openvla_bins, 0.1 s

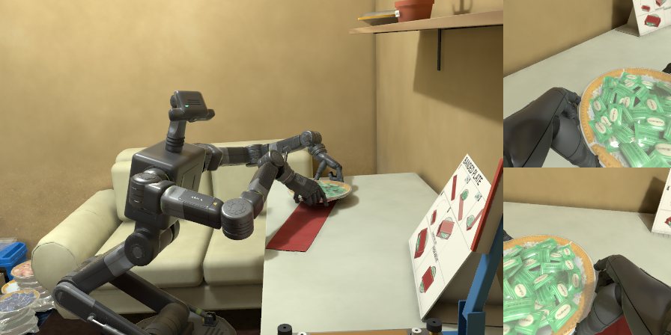R 216 123 1753, 27 73 62, 89 6 -45, 65, tips 13 -9 122, 15 99 125, 6 43 75, -10 40 66, -21 39 60. L 306 71 1927, -14 97 -20, -90 -4 44, 67, tips 12 11 122, 15 -100 125, 6 -44 74, -10 -40 67, -21 -39 59. Base. Camera 603, -7 -97 -25

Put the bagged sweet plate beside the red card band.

128 128 128 128 128 128 165 128 128 128 128 128 128 128 128 128 128 128 128 128 128 128 128 128 128 128 128 128 138 128 128 128 128 128 128 128 128 128 128 128 128 128 128 128 128 128 128
